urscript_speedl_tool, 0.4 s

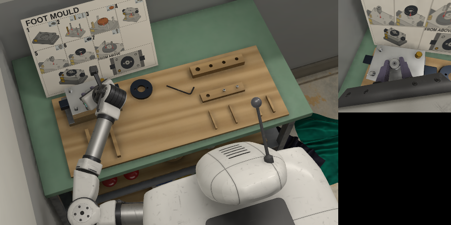R -261 1579 942, -45 73 51, 74 -1 67, 27. Base. Camera 1684, 0 88 48, 100 -1 0

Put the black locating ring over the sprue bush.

speedl(in_tool([0.005, 0.000, -0.005, 0.00, 0.00, 0.00]), a=5)
rq_move(154)
set_base([0.000, 0.000, 0.000])
